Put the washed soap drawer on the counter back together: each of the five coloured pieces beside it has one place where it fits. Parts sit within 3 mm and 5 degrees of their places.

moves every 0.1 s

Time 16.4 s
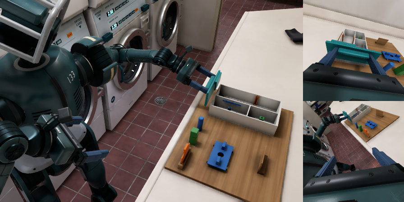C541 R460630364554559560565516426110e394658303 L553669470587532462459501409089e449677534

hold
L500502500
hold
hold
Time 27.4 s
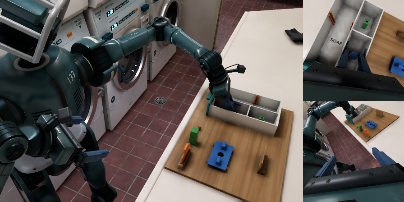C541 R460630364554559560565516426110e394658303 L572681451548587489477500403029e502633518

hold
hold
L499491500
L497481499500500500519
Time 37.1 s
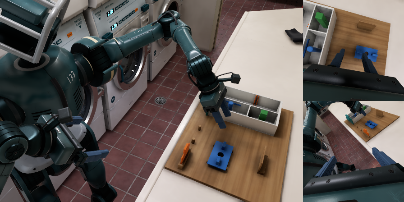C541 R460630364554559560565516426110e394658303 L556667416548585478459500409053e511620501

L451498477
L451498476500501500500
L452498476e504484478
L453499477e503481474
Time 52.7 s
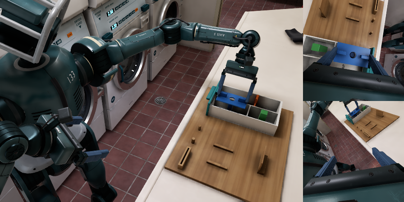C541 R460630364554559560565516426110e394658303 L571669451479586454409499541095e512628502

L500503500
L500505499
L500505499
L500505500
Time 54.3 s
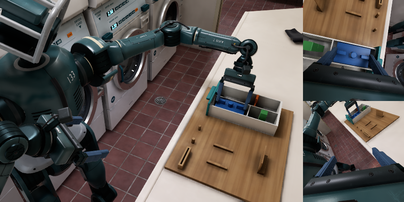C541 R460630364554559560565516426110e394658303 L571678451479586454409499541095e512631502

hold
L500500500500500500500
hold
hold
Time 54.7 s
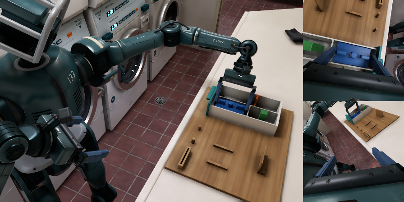C541 R460630364554559560565516426110e394658303 L571678451479586454409500541107e512631503

hold
hold
hold
L500492501
L501483501
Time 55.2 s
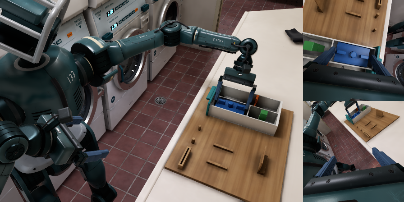C541 R460630364554559560565516426110e394658303 L571676451479586454409499541107e512630503

L500472503500497500500
L499465505500494500500
L497466508500489500500
L495471509500485500500
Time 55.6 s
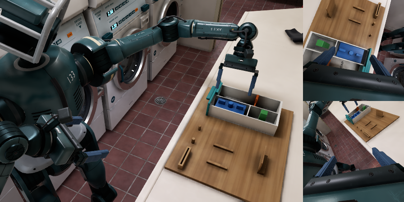C541 R460630364554558560565516426110e394658303 L570662453485586451404500529107e510628505

L494476509500484500500
L494479508500484500500
L495482507500485500500
L496486506500487500500
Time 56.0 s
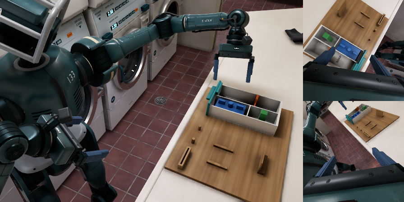C541 R460630364554558560565516426110e394658303 L567653457497586449400500506107e505629513

L497490505500491500500
L498493503500495500500
L499497501500498500500
L499499500500499500500
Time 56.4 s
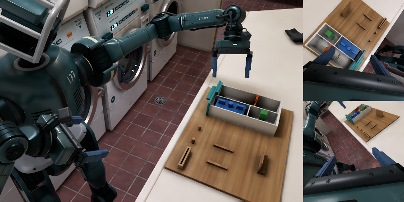C541 R460630364554559560565517426110e394658303 L567650458501586449400500499107e503629516

hold
hold
hold
hold
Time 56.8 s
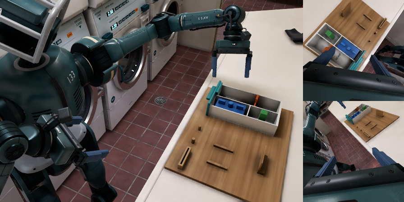C541 R460630364554559560565516426110e394658303 L567650458501586449400500498107e503630516

hold
hold
hold
hold
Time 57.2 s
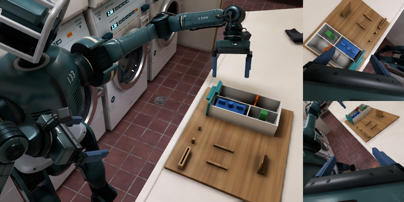C541 R460630364554559560565516426110e394658303 L567650458501586449400500498107e503630516

done
